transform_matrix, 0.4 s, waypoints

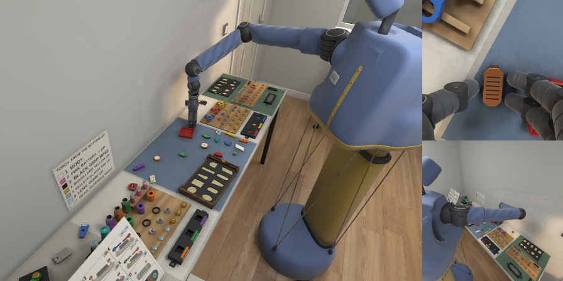R 717 -503 846, 0 0 -100, 19 98 0, 33, tips 0 -28 177, 15 27 178, -15 27 178. Base. Camera 972 944 1901, -20 -75 -63, -98 20 7
matrix: -0.982 0.190 -0.001 0.717 0.190 0.982 0.001 -0.503 0.002 0.001 -1.000 0.846; gripper: 0.033; thumb: 0.000 -0.028 0.177; index: 0.015 0.027 0.178; middle: -0.015 0.027 0.178
base: 0.000 0.000 0.000

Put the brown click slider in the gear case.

matrix: -0.982 0.190 0.001 0.717 0.190 0.982 0.001 -0.503 -0.001 0.002 -1.000 0.838; thumb: 0.000 -0.029 0.177; index: 0.015 0.027 0.179; middle: -0.015 0.027 0.179
